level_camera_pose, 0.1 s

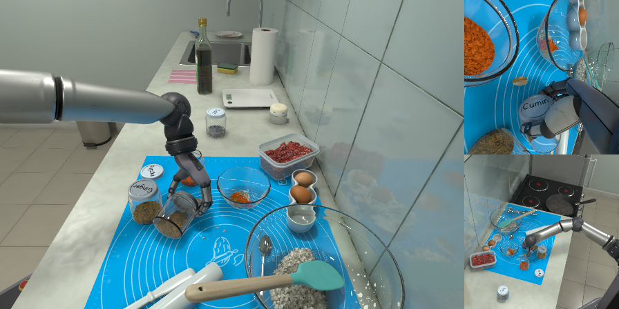R -90 433 417, -40 86 -31, 90 31 -30, 54, tips 13 6 104, 18 72 105, 3 73 105, -11 75 102. Camera 472, 2 59 81, 100 -3 0
R477608354460586469590531470054t500500500i500500500m500500500r500500500

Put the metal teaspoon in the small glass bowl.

R478603351468593481591525467037t500523497i500487499m500493499r500497500
